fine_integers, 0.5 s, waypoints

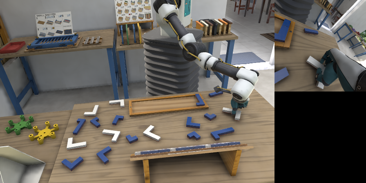R 494 -323 833, 0 0 -100, -14 99 0, 8, tips 18 30 107, 18 62 108, 6 44 70, -10 40 61, -21 39 56. Base. Camera 651 -1303 1536, -53 67 -52, 81 58 -8
49384,-32274,83324,-2280,31333,5,791,1777,2982,10670,1784,6190,10773,643,4355,6986,-968,4040,6148,-2062,3927,5579,0,0,0

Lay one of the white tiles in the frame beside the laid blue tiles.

49371,-32309,86677,-2285,31328,14,0,1847,4166,10143,1991,4992,10165,644,4358,6494,-963,4130,5701,-2105,4033,5256,-3,3,0
